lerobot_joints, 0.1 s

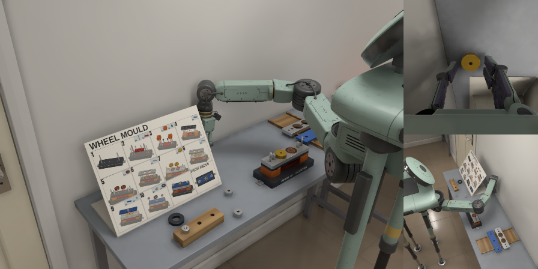R joints 37 99 -92 86 -77 84 139, 793 92 40, 0 10 -99, -100 -1 0, 56. Torso joints 618. Base. Camera -223 896 865, 67 -54 -50, -62 -78 0
{"j1.pos": 36.7, "j2.pos": 98.6, "j3.pos": -92.2, "j4.pos": 86.4, "j5.pos": -77.4, "j6.pos": 83.8, "j7.pos": 138.7, "grip.pos": 47, "t1.pos": 618.3, "forward.pos": 0.0, "left.pos": 0.0, "turn_left.pos": 0.0}

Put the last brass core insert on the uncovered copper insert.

{"j1.pos": 36.6, "j2.pos": 97.6, "j3.pos": -93.1, "j4.pos": 86.7, "j5.pos": -78.3, "j6.pos": 82.7, "j7.pos": 138.9, "grip.pos": 47, "t1.pos": 618.3, "forward.pos": 0.1, "left.pos": 0.0, "turn_left.pos": 0.0}
